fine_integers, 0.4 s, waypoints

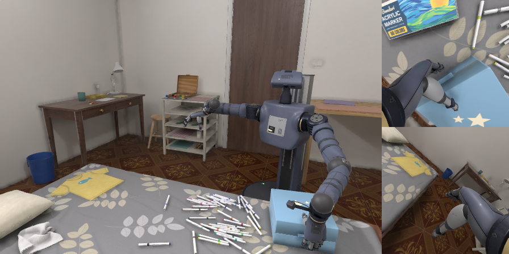R 479 -399 347, 12 -17 -98, 56 -80 21, 96, tips 15 -12 123, 21 106 124, 4 106 125, -13 107 122, -28 104 102. L 525 441 104, -63 -52 -58, -44 -37 82, 96, tips 15 12 123, 21 -106 124, 4 -106 125, -13 -107 122, -28 -104 102. Base. Camera 1401 820 791, -57 -77 -28, -80 60 0
47947,-39883,34743,28003,8901,910,9600,1495,-1203,12306,2111,10564,12424,396,10632,12533,-1254,10668,12163,-2814,10436,10223,52547,44074,10412,20181,-9456,-4898,9600,1501,1198,12309,2111,-10566,12424,395,-10620,12530,-1256,-10691,12154,-2816,-10437,10222,0,0,0

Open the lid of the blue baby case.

47952,-39885,34737,28004,8901,909,9600,1492,-1200,12307,2112,10562,12425,393,10631,12533,-1256,10666,12164,-2816,10434,10224,52016,43625,9728,20185,-9454,-4896,9600,1501,1197,12309,2112,-10566,12424,395,-10619,12530,-1256,-10690,12154,-2817,-10436,10223,1,0,0
